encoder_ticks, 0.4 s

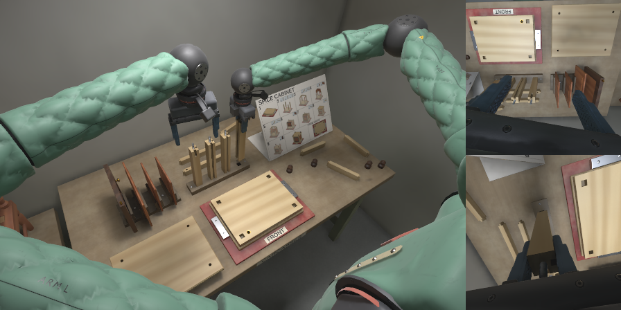R joints 101 33 -114 98 96 -70 -27, 808 -112 262, 0 0 -100, -100 3 0, 30. L joints 113 47 -102 121 106 -87 58, 635 152 481, -1 0 -100, 24 97 0, 94. Torso joints 738. Base. Camera 128 357 998, 57 -36 -74, -53 -85 1
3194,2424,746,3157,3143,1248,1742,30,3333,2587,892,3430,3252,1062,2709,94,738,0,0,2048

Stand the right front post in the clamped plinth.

3258,2491,736,3309,3144,1231,2071,20,3254,2533,878,3341,3179,1099,2341,56,739,0,0,2048
